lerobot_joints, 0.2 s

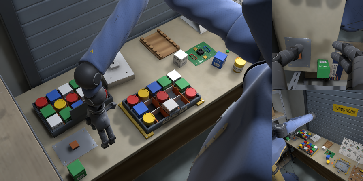R joints 88 24 -111 117 -70 -12 23, 583 -20 133, 0 3 -100, -93 37 1, 71, tips 0 -48 177, 15 46 178, -15 46 178. Torso joints 913. Base. Camera 125 452 1268, 32 -52 -79, -85 -52 0
{"j1.pos": 87.7, "j2.pos": 23.6, "j3.pos": -111.0, "j4.pos": 116.7, "j5.pos": -69.8, "j6.pos": -11.8, "j7.pos": 23.3, "grip.pos": 47, "thumb_x.pos": 0.0, "thumb_y.pos": -47.5, "thumb_z.pos": 176.7, "index_x.pos": 15.2, "index_y.pos": 46.2, "index_z.pos": 178.1, "middle_x.pos": -15.2, "middle_y.pos": 46.2, "middle_z.pos": 178.2, "t1.pos": 913.5, "forward.pos": 0.0, "left.pos": 0.0, "turn_left.pos": 0.0}

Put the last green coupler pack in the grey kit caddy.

{"j1.pos": 87.7, "j2.pos": 18.2, "j3.pos": -110.8, "j4.pos": 113.1, "j5.pos": -69.2, "j6.pos": -11.0, "j7.pos": 24.8, "grip.pos": 47, "thumb_x.pos": 0.0, "thumb_y.pos": -47.6, "thumb_z.pos": 176.7, "index_x.pos": 15.2, "index_y.pos": 46.1, "index_z.pos": 178.1, "middle_x.pos": -15.2, "middle_y.pos": 46.1, "middle_z.pos": 178.2, "t1.pos": 914.6, "forward.pos": -0.1, "left.pos": 0.0, "turn_left.pos": 0.0}
